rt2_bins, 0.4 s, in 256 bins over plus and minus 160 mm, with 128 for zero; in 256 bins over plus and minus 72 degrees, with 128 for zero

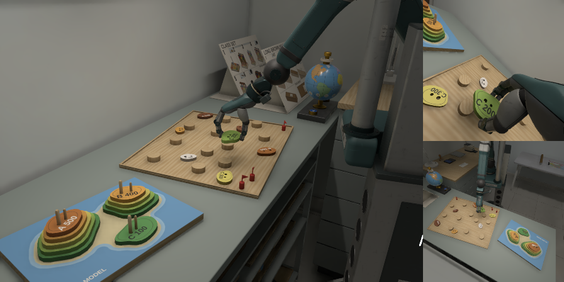R 41 526 99, -6 2 -100, 8 100 2, 50, tips 15 13 124, 21 78 126, 4 78 125. Base. Camera -994 330 541, 89 22 -40, 25 -97 3

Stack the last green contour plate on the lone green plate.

0 132 127 133 128 128 127 160 128 128 128 128 128 128 128 128 128 128 128 128
